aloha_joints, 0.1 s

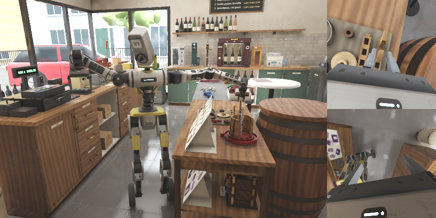R joints 19 121 -4 102 123 -99 8, 303 -453 376, 0 0 -100, 0 -100 0, 110. L joints 74 104 -101 44 -100 79 102, 7 815 143, -49 20 -85, 38 93 0, 30. Torso joints 425. Base. Camera 1791 -193 645, -94 17 -28, 18 98 -2
[1.288, 1.815, -1.763, 0.773, -1.740, 1.387, 1.780, 0.27, 0.325, 2.118, -0.074, 1.784, 2.145, -1.720, 0.145, 1.00, 0.425, 0.000, 0.000, 0.000]

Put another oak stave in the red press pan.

[1.287, 1.816, -1.758, 0.774, -1.742, 1.389, 1.779, 0.00, 0.325, 2.119, -0.074, 1.784, 2.145, -1.720, 0.145, 1.00, 0.425, 0.000, 0.000, 0.000]
